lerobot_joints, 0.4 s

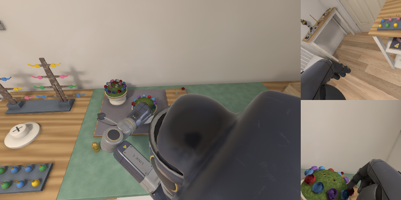R joints 22 -4 -14 111 -78 -88 85, 332 -463 125, 10 -67 -74, -21 -74 64, 13, tips 15 27 124, 15 67 125, 7 44 73, -10 41 65, -22 39 59. L joints 83 72 -46 100 73 -98 3, 422 443 294, 0 0 -100, -100 0 0, 96, tips 15 12 123, 21 -106 124, 4 -106 125, -13 -107 122, -28 -104 102. Torso joints 531. Base. Head -60 43. Camera 73 -71 638, 36 -63 -68, -87 -50 0
{"right_j1.pos": 21.7, "right_j2.pos": -4.0, "right_j3.pos": -13.7, "right_j4.pos": 111.3, "right_j5.pos": -78.1, "right_j6.pos": -88.2, "right_j7.pos": 84.9, "right_grip.pos": 14, "right_thumb_x.pos": 15.1, "right_thumb_y.pos": 26.8, "right_thumb_z.pos": 124.4, "right_index_x.pos": 15.4, "right_index_y.pos": 66.9, "right_index_z.pos": 125.3, "right_middle_x.pos": 6.7, "right_middle_y.pos": 43.6, "right_middle_z.pos": 73.2, "right_ring_x.pos": -10.2, "right_ring_y.pos": 40.8, "right_ring_z.pos": 65.4, "right_little_x.pos": -21.8, "right_little_y.pos": 39.4, "right_little_z.pos": 58.9, "left_j1.pos": 82.9, "left_j2.pos": 72.2, "left_j3.pos": -45.9, "left_j4.pos": 100.2, "left_j5.pos": 72.8, "left_j6.pos": -98.1, "left_j7.pos": 2.7, "left_grip.pos": 100, "left_thumb_x.pos": 15.1, "left_thumb_y.pos": 12.0, "left_thumb_z.pos": 123.1, "left_index_x.pos": 21.1, "left_index_y.pos": -105.7, "left_index_z.pos": 124.2, "left_middle_x.pos": 4.0, "left_middle_y.pos": -106.2, "left_middle_z.pos": 125.3, "left_ring_x.pos": -12.5, "left_ring_y.pos": -106.9, "left_ring_z.pos": 121.5, "left_little_x.pos": -28.1, "left_little_y.pos": -104.4, "left_little_z.pos": 102.2, "t1.pos": 531.0, "forward.pos": 0.0, "left.pos": 0.0, "turn_left.pos": 0.0, "pan.pos": -60.2, "tilt.pos": 43.0}

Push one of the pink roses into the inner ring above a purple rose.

{"right_j1.pos": 25.0, "right_j2.pos": -4.1, "right_j3.pos": -10.3, "right_j4.pos": 123.3, "right_j5.pos": -67.2, "right_j6.pos": -89.7, "right_j7.pos": 69.1, "right_grip.pos": 17, "right_thumb_x.pos": 15.1, "right_thumb_y.pos": 24.8, "right_thumb_z.pos": 124.4, "right_index_x.pos": 15.4, "right_index_y.pos": 68.2, "right_index_z.pos": 125.3, "right_middle_x.pos": 6.2, "right_middle_y.pos": 43.7, "right_middle_z.pos": 74.0, "right_ring_x.pos": -10.2, "right_ring_y.pos": 39.9, "right_ring_z.pos": 66.0, "right_little_x.pos": -21.4, "right_little_y.pos": 39.5, "right_little_z.pos": 58.7, "left_j1.pos": 82.9, "left_j2.pos": 72.2, "left_j3.pos": -45.9, "left_j4.pos": 100.3, "left_j5.pos": 72.7, "left_j6.pos": -98.1, "left_j7.pos": 2.8, "left_grip.pos": 100, "left_thumb_x.pos": 15.1, "left_thumb_y.pos": 12.0, "left_thumb_z.pos": 123.1, "left_index_x.pos": 21.1, "left_index_y.pos": -105.7, "left_index_z.pos": 124.2, "left_middle_x.pos": 4.0, "left_middle_y.pos": -106.2, "left_middle_z.pos": 125.3, "left_ring_x.pos": -12.5, "left_ring_y.pos": -106.9, "left_ring_z.pos": 121.5, "left_little_x.pos": -28.1, "left_little_y.pos": -104.4, "left_little_z.pos": 102.2, "t1.pos": 531.0, "forward.pos": -0.2, "left.pos": -0.1, "turn_left.pos": 0.0, "pan.pos": -60.0, "tilt.pos": 43.1}
